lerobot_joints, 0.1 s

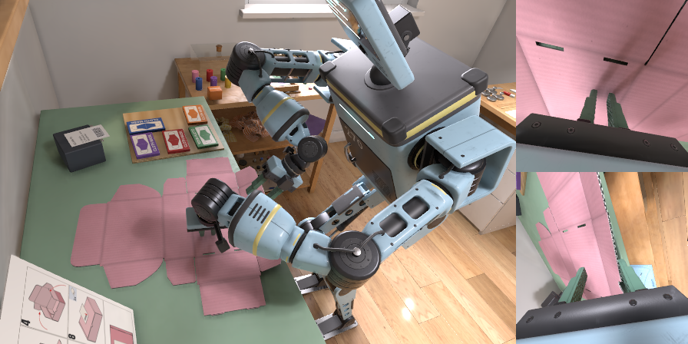R joints 131 5 -112 125 -124 93 43, 424 -12 53, 62 -10 -78, -77 12 -63, 57. L joints 103 21 -74 74 -94 80 -49, 589 49 18, -5 -35 -94, 99 -14 0, 19. Torso joints 343. Base. Camera 750 637 760, -33 -68 -65, -93 35 10
{"right_j1.pos": 130.5, "right_j2.pos": 4.7, "right_j3.pos": -112.4, "right_j4.pos": 124.5, "right_j5.pos": -124.4, "right_j6.pos": 93.4, "right_j7.pos": 43.3, "right_grip.pos": 52, "left_j1.pos": 103.0, "left_j2.pos": 20.5, "left_j3.pos": -74.0, "left_j4.pos": 74.2, "left_j5.pos": -93.8, "left_j6.pos": 79.9, "left_j7.pos": -48.7, "left_grip.pos": 17, "t1.pos": 343.3, "forward.pos": 0.0, "left.pos": 0.0, "turn_left.pos": 0.0}

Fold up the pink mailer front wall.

{"right_j1.pos": 133.7, "right_j2.pos": 6.8, "right_j3.pos": -111.1, "right_j4.pos": 122.7, "right_j5.pos": -122.5, "right_j6.pos": 91.1, "right_j7.pos": 39.5, "right_grip.pos": 51, "left_j1.pos": 103.1, "left_j2.pos": 20.5, "left_j3.pos": -74.8, "left_j4.pos": 74.2, "left_j5.pos": -93.5, "left_j6.pos": 79.5, "left_j7.pos": -48.6, "left_grip.pos": 18, "t1.pos": 341.1, "forward.pos": 0.0, "left.pos": 0.0, "turn_left.pos": 0.0}
